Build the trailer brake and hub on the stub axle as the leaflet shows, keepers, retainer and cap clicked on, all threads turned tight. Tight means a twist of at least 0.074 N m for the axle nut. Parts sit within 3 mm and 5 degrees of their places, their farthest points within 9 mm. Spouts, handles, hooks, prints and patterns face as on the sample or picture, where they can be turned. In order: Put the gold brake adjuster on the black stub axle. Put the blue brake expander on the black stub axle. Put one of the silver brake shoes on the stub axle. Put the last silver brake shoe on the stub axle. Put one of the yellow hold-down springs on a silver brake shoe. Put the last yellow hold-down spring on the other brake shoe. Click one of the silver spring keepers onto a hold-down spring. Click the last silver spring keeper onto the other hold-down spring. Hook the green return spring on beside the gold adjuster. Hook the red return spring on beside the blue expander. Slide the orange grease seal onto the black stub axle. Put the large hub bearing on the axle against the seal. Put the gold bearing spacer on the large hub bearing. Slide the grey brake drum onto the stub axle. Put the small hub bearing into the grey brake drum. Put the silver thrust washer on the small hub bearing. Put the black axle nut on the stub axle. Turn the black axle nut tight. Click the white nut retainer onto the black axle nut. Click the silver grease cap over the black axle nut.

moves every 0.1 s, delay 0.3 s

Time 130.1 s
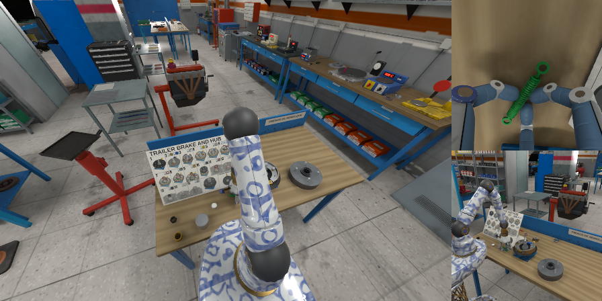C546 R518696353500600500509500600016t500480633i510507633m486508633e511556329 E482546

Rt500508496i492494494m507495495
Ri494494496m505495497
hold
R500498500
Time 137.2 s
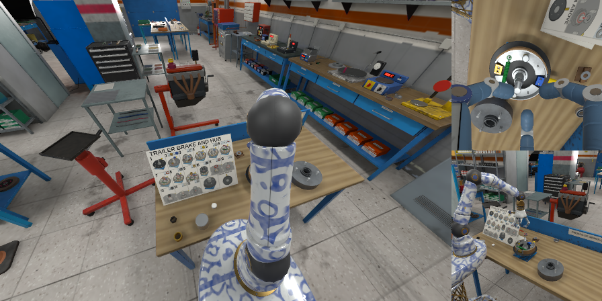C546 R544633376499600499492501600036t500474632i523513633m478514632e523538306 E482546

R465469517500509500500
R471475514500507501500
R477481510500506501500
R487489506
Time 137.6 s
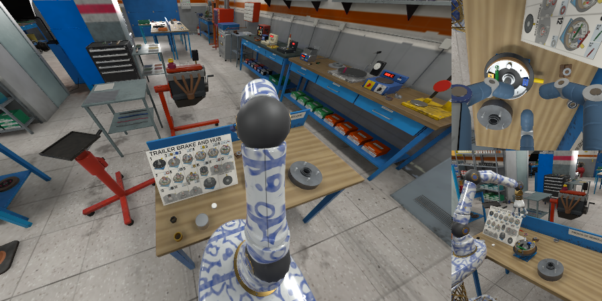C546 R528619384500600499506501600036t500474632i523513633m478514632e518538306 E482546

hold
hold
hold
hold
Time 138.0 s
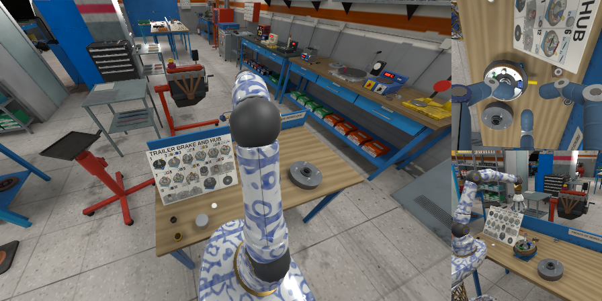C546 R520612388499600499513501599036t500474632i523513633m478514632e515539308 E482546

hold
B505498500
B514495500
B524492500
B531490499
B536488499
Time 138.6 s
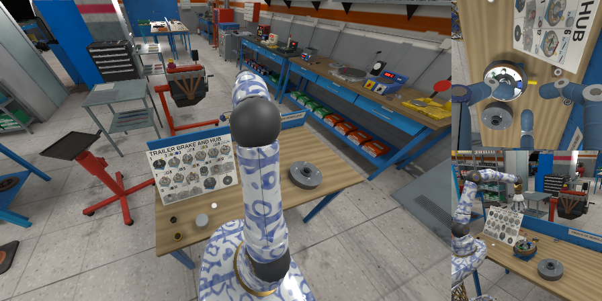C546 R521612388499600500513501599036t500474632i523513633m478514632e515539309 E482546

B538487499
B538487500
B535488500
B529490500
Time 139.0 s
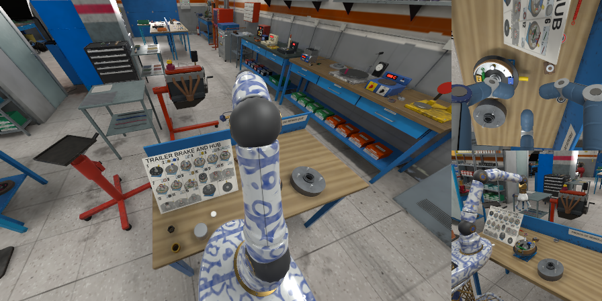C546 R521612388499600499513501599036t500474632i523513633m478514632e515539308 E482546

B521493499
B511496499
hold
hold
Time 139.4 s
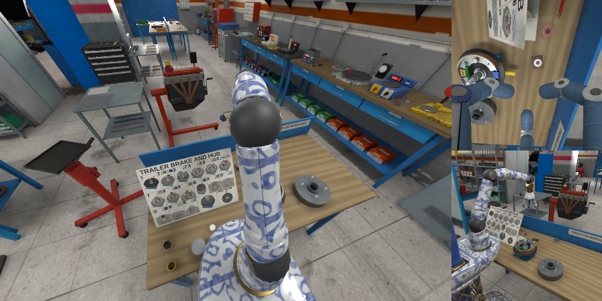C546 R521612388499600499513501599036t500474632i523513633m478514632e515539308 E482546

hold
hold
hold
hold
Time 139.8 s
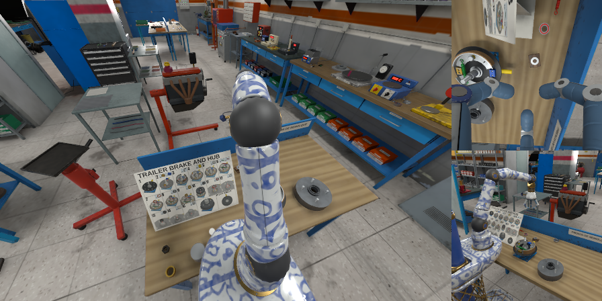C546 R521612388499600499513501599036t500474632i523513633m478514632e515539308 E482546

R489505503500503500500
R477511507500505500500
R466518511500508500500
R461523511500509500500
